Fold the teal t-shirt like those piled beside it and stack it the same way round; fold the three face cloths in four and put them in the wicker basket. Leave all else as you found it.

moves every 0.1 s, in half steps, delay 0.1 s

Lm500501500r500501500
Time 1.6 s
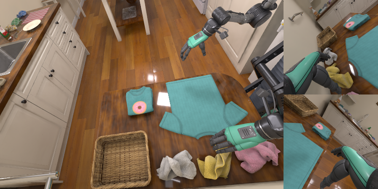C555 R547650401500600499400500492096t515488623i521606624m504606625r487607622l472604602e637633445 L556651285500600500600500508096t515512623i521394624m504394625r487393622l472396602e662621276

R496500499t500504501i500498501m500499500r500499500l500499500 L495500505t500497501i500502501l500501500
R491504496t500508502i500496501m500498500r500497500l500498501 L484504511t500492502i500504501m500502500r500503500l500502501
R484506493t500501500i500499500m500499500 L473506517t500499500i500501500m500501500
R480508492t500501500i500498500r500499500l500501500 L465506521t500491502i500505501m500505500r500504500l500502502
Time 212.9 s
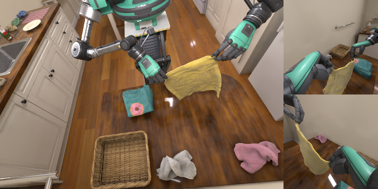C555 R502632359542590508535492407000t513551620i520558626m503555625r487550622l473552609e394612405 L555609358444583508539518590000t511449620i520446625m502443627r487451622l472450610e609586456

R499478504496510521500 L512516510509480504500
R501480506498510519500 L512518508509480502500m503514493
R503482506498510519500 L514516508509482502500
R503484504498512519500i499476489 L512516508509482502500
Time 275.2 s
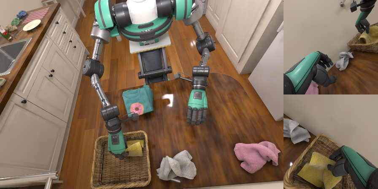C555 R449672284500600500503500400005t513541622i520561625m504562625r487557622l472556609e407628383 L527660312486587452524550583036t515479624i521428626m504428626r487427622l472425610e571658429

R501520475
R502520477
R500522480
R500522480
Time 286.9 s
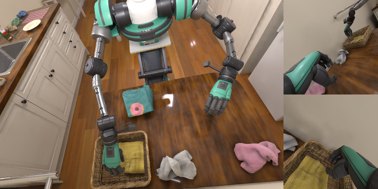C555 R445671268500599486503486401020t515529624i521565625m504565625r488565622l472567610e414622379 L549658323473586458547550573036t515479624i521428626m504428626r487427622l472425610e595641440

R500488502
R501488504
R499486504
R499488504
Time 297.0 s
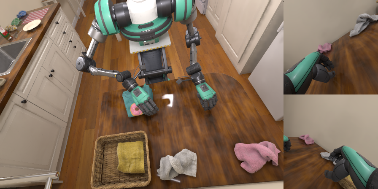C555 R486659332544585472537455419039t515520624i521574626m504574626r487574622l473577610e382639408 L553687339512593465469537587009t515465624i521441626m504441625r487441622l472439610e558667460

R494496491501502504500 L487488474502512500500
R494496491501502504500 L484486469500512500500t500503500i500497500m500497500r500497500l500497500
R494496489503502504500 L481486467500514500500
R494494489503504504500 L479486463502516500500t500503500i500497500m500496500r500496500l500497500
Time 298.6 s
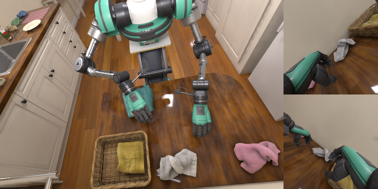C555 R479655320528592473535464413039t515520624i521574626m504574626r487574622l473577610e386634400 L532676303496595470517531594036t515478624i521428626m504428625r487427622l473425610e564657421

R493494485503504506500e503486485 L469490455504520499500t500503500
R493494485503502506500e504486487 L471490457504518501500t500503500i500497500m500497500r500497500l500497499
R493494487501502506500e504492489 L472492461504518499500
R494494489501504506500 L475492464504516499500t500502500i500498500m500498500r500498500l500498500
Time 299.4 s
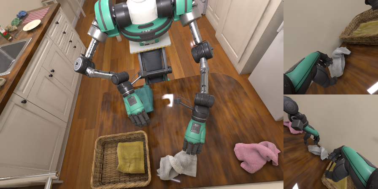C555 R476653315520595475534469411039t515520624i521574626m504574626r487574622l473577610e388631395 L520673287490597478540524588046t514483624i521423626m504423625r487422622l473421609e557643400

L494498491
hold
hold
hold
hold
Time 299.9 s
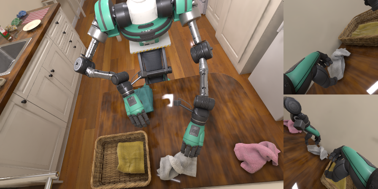C555 R476653314519595475533469411039t515520624i521574626m504574626r487574622l473577610e388631395 L519673286490597479542524587047t514484624i521423626m504422625r487421622l472420609e555641397

L499504496
L497508494502500500500
L497512493
L497514493504500497500
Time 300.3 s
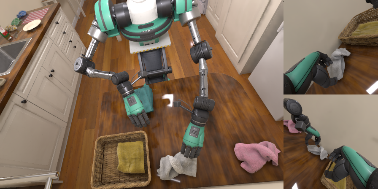C555 R476653314519595475533469411039t515520624i521574626m504574626r487574622l473577610e388631395 L519675285490597479542523588047t514484624i521423626m504422625r487421622l472420609e554640397

L494518491
L494518489504500497500
L496520489504500499500
L496520489504500499500
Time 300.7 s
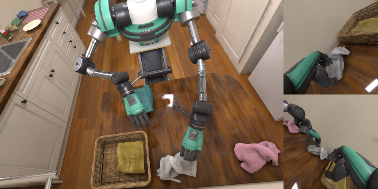C555 R476653314519595475533469411039t515520624i521574626m504574626r487574622l473577610e388631395 L518679283492598482543520588047t514484624i521423626m504422625r487421622l472420609e551638394

L496520489504500497500
L496520489504500497500
L494516489504500497500
L494516491504500497500
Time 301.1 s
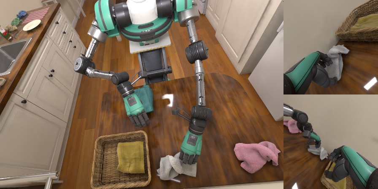C555 R476653314519595475533469411039t515520624i521574626m504574626r487574622l473577610e388631395 L517683280493599485543517589047t514484624i521423626m504422625r487421622l472420609e547634391

L497512493
L497510494502500500500
hold
hold
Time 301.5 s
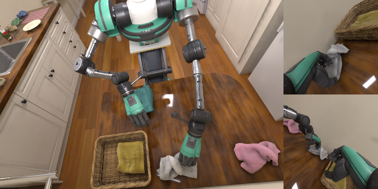C555 R476653314519595475533469411039t515520624i521574626m504574626r487574622l473577610e388631395 L516686279494599487543514589047t514484624i521423626m504422625r487421622l472420609e542629388

L500500500
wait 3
L500500500i500499500
L500502500
L500502500i500499499
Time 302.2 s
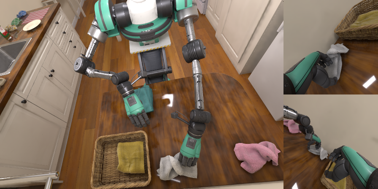C555 R476653314519595475533469411039t515520624i521574626m504574626r487574622l473577610e388631395 L516686279494599487543514589047t514484624i521423626m504422625r487421622l472420609e542628388

L500502500
L500502500
L500502500
L500502500
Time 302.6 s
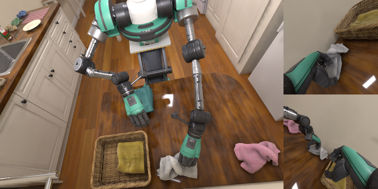C555 R476653314519595475533469411039t515520624i521574626m504574626r487574622l473577610e388631395 L516687279494599487543514589047t514484624i521422625m504422625r487421622l472420609e541628387

L500502500t501497500i500502501m500503500r500503500l500502500
Lt501495500m500502500r500506500l500506500
L500502500t501486498i500506500m500504499
Lt502479496i500510499m500506499r500505500l500505500
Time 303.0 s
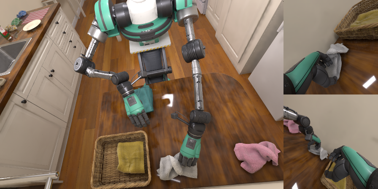C555 R476653314519595475533469411039t515520624i521574626m504574626r487574622l473577610e388631395 L516687279494599487543515589042t515481624i521424625m504424625r487425622l472423609e541627387

L500504500t501486497i500508499r500504500l500504500
Lt500495500r500505500l500505500
Lt499503501m500503500r500506500l500506500
L500502502t499504501
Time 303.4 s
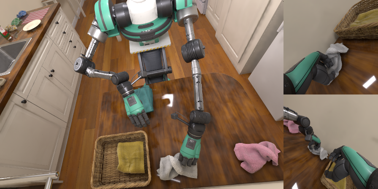C555 R476653314519595475533469411039t515520624i521574626m504574626r487574622l473577610e388631395 L516687278494599487543515589021t516467622i521432625m504430624r487431622l472429609e541627387

Lt499504501r500504500l500503500
L500504500t500503501l500502500
Lt500503501i500499500
Lt500503501i500499501
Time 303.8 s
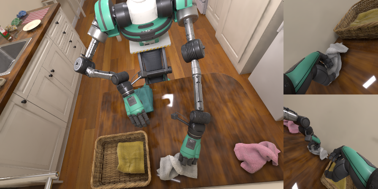C555 R476653314519595475533469411039t515520624i521574626m504574626r487574622l473577610e388631395 L516688278494599487543515589025t515471623i521432624m504431625r487436622l472433609e540627387

L500502500m500500501
hold
L500502500m500501500r500501500l500501500
hold
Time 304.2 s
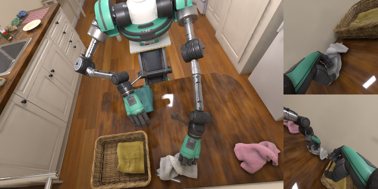C555 R476653314519595474533469411039t515520624i521574626m504574626r487574622l473577610e388631395 L516688278494599487543515589027t515473624i521432625m504431625r487436622l472434609e540626386

L500504500m500501500
Ll500501500
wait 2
Li500499500
Lt500501500m500499500r500498500l500498500
Lt500504500i500497500m500497500r500494500l500493500
Lt500505500i500496500m500496500r500491500l500490500
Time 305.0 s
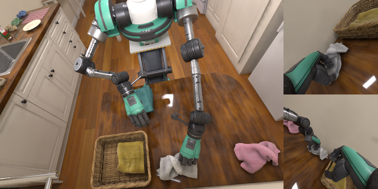C555 R476653314519595475533469411039t515520624i521574626m504574626r487574622l473577610e388631395 L516688278494599487543515589027t515474624i521432625m504432625r487436622l472434609e539625386

Li500495500m500496500
Lt500503500m500496500
Lt500499500i500500501m500501500r500501500l500501500
L500502500t500494499i500501500m500501500r500506500l500506500
Lt501488498i500504500m500503500
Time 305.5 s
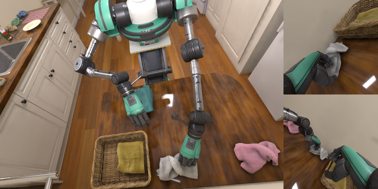C555 R476653314519595474533469411039t515520624i521574626m504574626r487574622l473577610e388631395 L516688278494599487543515589036t515478624i521429625m504428625r487428622l472425609e539625386

L500504500t501483496i500507498m500504499
Lt502483495i500509498m500505499
L500502502t502481494i500511497m500506498r500501500l500502500
Lt501489496m500505499r500502500l500502500
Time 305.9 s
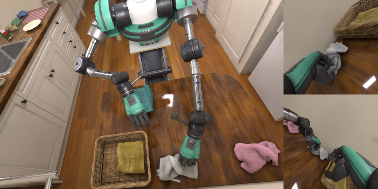C555 R476653314519595475533469411039t515520624i521574626m504574626r487574622l473577610e388631395 L516689278494599487543515589015t516463621i521434624m504432624r487434622l472431609e539625386

Lt500495499i500505499r500503500l500503500
L500502500t500500501i500503500m500502501l500503500
L500504500t500503502i500502501r500502500
Lt499504502i500501501m500501501r500502500l500502500
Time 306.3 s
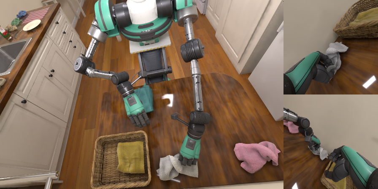C555 R476653314519595475533469411039t515520624i521574626m504574626r487574622l473577610e388631395 L516689278494599487543515589009t516459621i521436624m504435624r487436622l472434609e539625386

Lt499504501r500503500l500503500
Lt500503501m500501500
Lt500503501i500499500r500501500l500501500
Lt500504502i500500501m500502501r500498500l500498500
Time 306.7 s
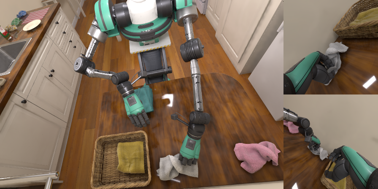C555 R476653314519595474533469411039t515520624i521574626m504574626r487574622l473577610e388631395 L516689278494599487543515589013t516465623i521437625m504436625r487439622l472437609e539625386

L500504500t500501500m500501500r500501500l500501500
Lt500492498i500504499m500502499
Lt501485495i500507497m500504498r500504500l500504500
L500504502t501486496i500507498m500504499
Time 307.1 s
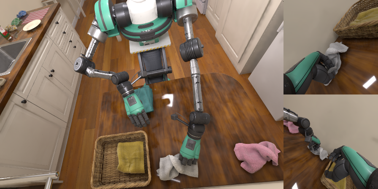C555 R476653314519595474533469411039t515520624i521574626m504574626r487574622l473577610e388631395 L516689278494599487543515589011t516464623i521439625m504437625r487440622l472438609e538624386

Lt502481492i499511496m500506498
Lt503476489i499514495m500507498
L500504502t504473486i499517494m500508497
R500500500 Lt504472485i499517493m501508497
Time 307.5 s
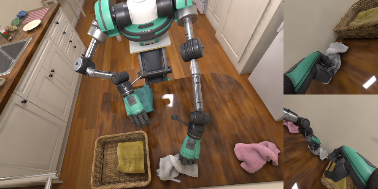C555 R476653314519595475533469411039t515520624i521574626m504574626r487574622l473577610e388631395 L516689278494599487543515589005t516459622i521440624m504439624r487442622l472440609e538624386

Li499518493m501509497r500501500l500501500
Lt504472485i499519493r500502500l500502500
L500504502
Lt504471485m500509497
Li499520492m500510496r500501500l501501500
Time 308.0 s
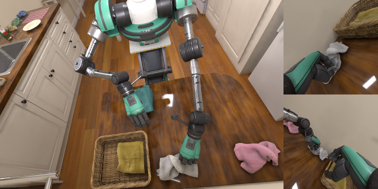C555 R476653314519595474533469411039t515520624i521574626m504574626r487574622l473577610e388631395 L516689278493599487543515589004t516459622i521440625m504440624r487444622l472442609e538624386

Lr500501500
Lt504470484r500502500l500502500
hold
Lm501511496
Li500521492
hold
L505504507502498500500
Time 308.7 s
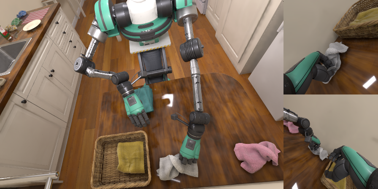C555 R476653314519595474533469411039t515520624i521574626m504574626r487574622l473577610e388631395 L516689278493599487543515589004t515459622i520440625m504440625r487446622l472444609e538624386

L509504515500496500500t504469483r500501500
L512506520500494500500i499521491l500501500
L515506524500494500500
L517504525500492500500
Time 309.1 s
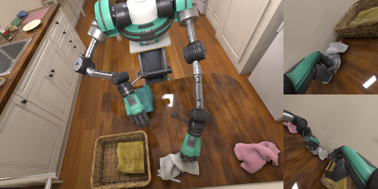C555 R476653314519595475533469411039t515520624i521574626m504574626r487574622l473577610e388631395 L518689281494599486541515590004t515459623i520440625m504441625r487447622l472445609e544632390

L518506529500492500500
L518506531500492500500
L519506533500490500500
L521508535500490500500
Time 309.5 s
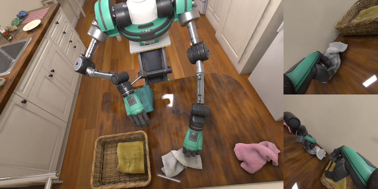C555 R476653314519595475533469411039t515520624i521574626m504574626r487574622l473577610e388631395 L521689286494599485535516592004t515459622i519440625m504441625r487447622l472445609e550641397

L523508536500490500500
L524508538498488500500
L524508540500488500500
L524510540500488500500
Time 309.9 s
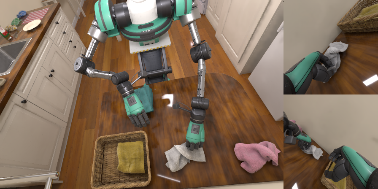C555 R476653314519595475533469411039t515520624i521574626m504574626r487574622l473577610e388631395 L525690294495598482528518594004t514459622i519440625m504440625r487447622l472445609e556648405

L526510542500488500500
L527510544500486500500m501511495
L527510544500486500500
L527512544500486500500
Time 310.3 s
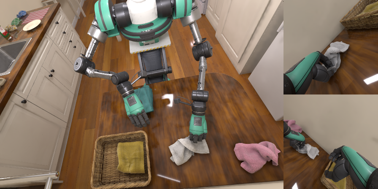C555 R476653314519595475533469411039t515520624i521574626m504574626r487574622l473577610e388631395 L530690302496598480519520596004t514459622i519440625m504440625r487447622l472445609e561654414

L527512544500486500500
L527512546502486500500
L527512546502486500500
L527514546502486500500
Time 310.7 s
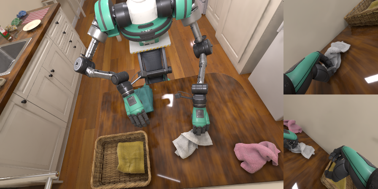C555 R476653314519595475533469411039t515520624i521574626m504574626r487574622l473577610e388631395 L535690310498598478509522597004t514458622i519440625m505440625r487447622l472445609e565658423

L527514544502486500500
L527512544502484500500
L527514544502484500500
L526514542502486498500
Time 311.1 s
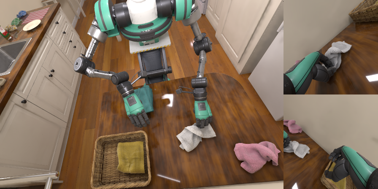C555 R476653314519595475533469411039t515520624i521574626m504574626r487574622l473577610e388631395 L540690319500597477499523597004t514458622i519440625m505440625r487447622l472445609e567661432

L526514542504486497500
L524514542504486499500
L524514540504486499500
L521512537502488500500
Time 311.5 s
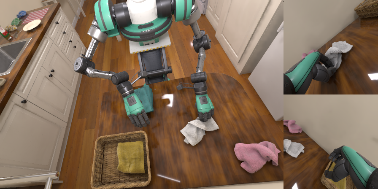C555 R476653314519595474533469411039t515520624i521574626m504574626r487574622l473577610e388631395 L545690327502597476490524597004t513458622i519440625m505440625r487447622l472445609e568662441

L521512535502488500500
L521512533502490500500
L518512531504490499500
L518512529504490499500
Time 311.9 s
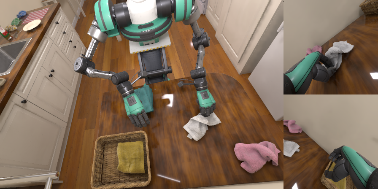C555 R476653314519595475533469411039t515520624i521574626m504574626r487574622l473577610e388631395 L549690333504597476483525595004t513458622i519440625m505440625r487447622l472445609e569663448

L515512528502490500500
L515510524502492500500
L510510520504494499500
L509510513504496499500
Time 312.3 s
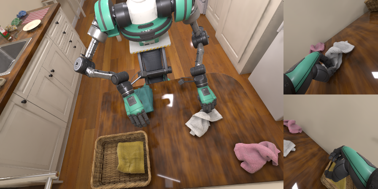C555 R476653314519595474533469411039t515520624i521574626m504574626r487574622l473577610e388631395 L552690338505597476478525594004t513458622i519440625m505440625r487447622l472445609e568664453

hold
L503510504
hold
L502500500500500500500
hold
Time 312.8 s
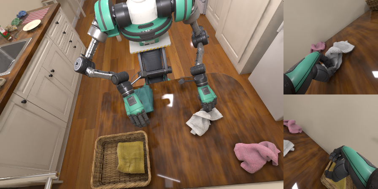C555 R476653314519595474533469411039t515520624i521574626m504574626r487574622l473577610e388631395 L552690339506597476477525594003t513458622i519440625m505440625r487447622l472445609e568663454

hold
hold
hold
L500500500500500500500
hold
hold
hold
L500500500
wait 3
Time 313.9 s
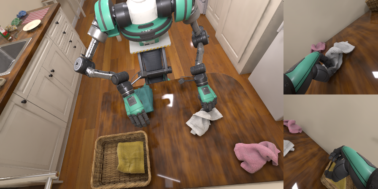C555 R476653314519595475533469411039t515520624i521574626m504574626r487574622l473577610e388631395 L552689339506597476477525594003t513458622i519441625m505440625r487447622l472445609e569663454

L500508502502500500500
L501514504502498500500t506472486i501519492m500511495
R502500502500498500500 Lt505480491i501515495m500509497r500499500l500498500
Lt503496498i500506498m500503498r500495500l500494500
R504502501498498500500 L500506502504500501500t501508502i499499500m499500500r500492500
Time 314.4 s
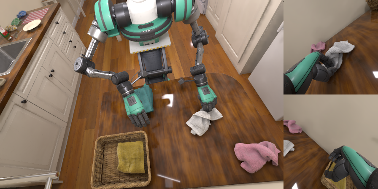C555 R476653314520595475534469411039t515520624i521574626m504574626r487574622l473577610e388631395 L553690339506597476476525594004t514458622i522441625m505440626r487447622l472445609e568664454

R506502501 Lt501509502l500494500
R509502502 L500502500t502513502i500495500m499496500r500492500l500493500
R511502506500498500500 L500500502t501509501i500497500m500498500r500497500l500496500
R513504506 L502496502t501510500i500491500m500492500r500493500l500492500
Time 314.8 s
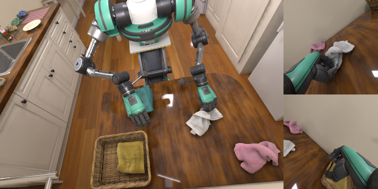C555 R477653315520595474534468412039t515520624i521574626m504574626r487574622l473577610e388631395 L552690339506597477476524594014t515467624i521439625m504439625r487438622l472437609e568664454

R513504506500498498500 L502492500t500501500i500495500m500495500r500498500l500498500
R514504508498498498500 L502488500500502502500t500504500i500489500m500490500r500493500l500493500
R518504509498496498500 L502486502498504502500t499500500i500493500m500497500r500497500l500497500
R527510513497492494500 L505480503499508504500t500504500i500493500m500496500r500495500l500494500
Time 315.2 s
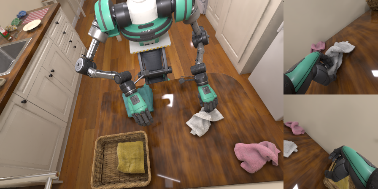C555 R480654316521594474536468412039t515520624i521574626m504574626r487574622l473577610e389632395 L553689339505597478477523594028t515474625i521432625m504431625r487433622l472432609e569663454

R538516515497490493500 L505474503499510506500i500499500m500499500
R552522518496490491500 L507468505499510506500t500504500m500498500r500496500l500496500
R563528522496490489500 L509464506499512506500t500503500i500501500m500498500
R572534525494490489500 L511466506499512506500t500503500i500499500r500497500l500498500
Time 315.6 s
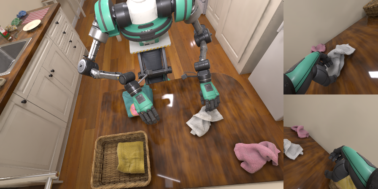C555 R488657319527592473539464415039t515520624i521574626m504574626r487574622l473577610e392636395 L553683340500597476482523596036t515478625i521427625m504428625r487428622l472426609e573661454

R578540526494490491500 L511468506497512507500
R578542526494490491500e544532504 L512474508498514511500
R576542522494490489500 L514478508498518513500
R567542520496488489500 L516478509499520515500
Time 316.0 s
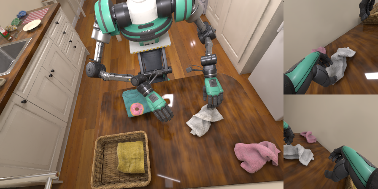C555 R504665324535589472543458420039t515520624i521574626m504574626r487574622l473577610e401643396 L555677341493597476490524597040t515480625i521426625m504426625r487425622l472424609e579657456

R556538514496488491500 L516478509497520515500
R542536508495492493500 L516478509496520513500
R531532504495496493500 L518480509496520513500
R525530501 L518482511496520513500
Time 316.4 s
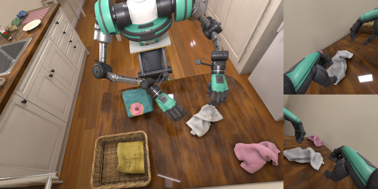C555 R517673327544585472545452425039t515520624i521574626m504574626r487574622l473577610e409649398 L558672343480595476502525597040t515481625i521426625m504426625r487425622l472424609e587651459

R522526498498498498500 L518482511498518513500
R520526498498498498500 L519484513498518513500
R518526497 L518484511498518513500
R516524497500498498500 L518488511498516513500
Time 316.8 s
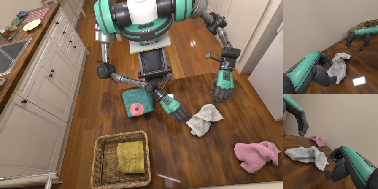C555 R522679327546584471546449427039t515520624i521574626m504574626r487574622l473577610e413652400 L562668345468592478513527595040t515481625i521426625m504426625r487425622l472424609e592646461

R513522495498498498500 L518488511498516511500
R511520494 L518490511498514509500
R507518493498500498500 L516490511498514509500
R505518493 L514492510500512508500
